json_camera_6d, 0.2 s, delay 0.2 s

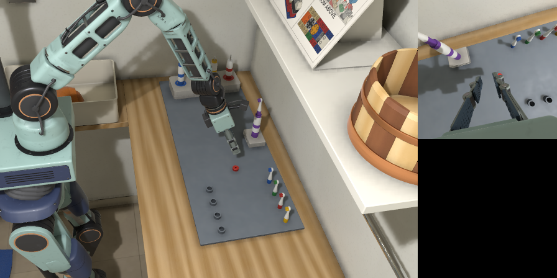R 80 17 1495, 31 62 72, 23 69 -69, 32. Base. Camera 1132, 6 -72 -69
{"arm": {"position": [0.080, 0.017, 1.495], "rotation": [0.922, -0.379, -0.075, 0.226, 0.687, -0.690], "gripper": 0.032}, "base": [0.000, 0.000, 0.000]}

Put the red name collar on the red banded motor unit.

{"arm": {"position": [0.090, 0.067, 1.493], "rotation": [0.913, -0.396, -0.094, 0.227, 0.687, -0.690], "gripper": 0.032}, "base": [0.000, 0.000, 0.000]}
